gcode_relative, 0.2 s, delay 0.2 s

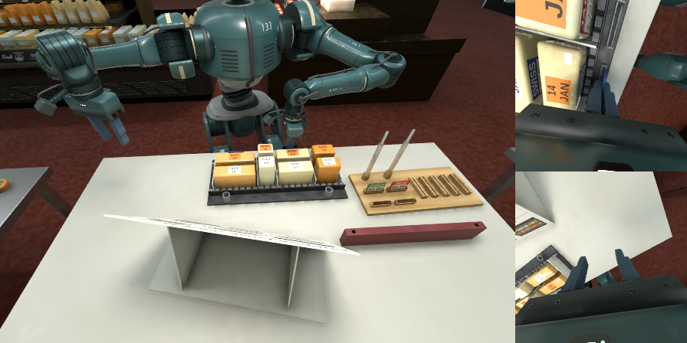R 300 -421 231, 0 1 -100, -60 -80 -1, 49. L 314 81 62, -1 0 -100, -96 27 1, 3. Base. Camera 868 -210 595, -66 20 -73, 31 95 -2

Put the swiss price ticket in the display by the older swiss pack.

T2 G91 G1 X-0.6 Y0.6 Z-5.2 A0.0 B0.0 C0.0 S0.0
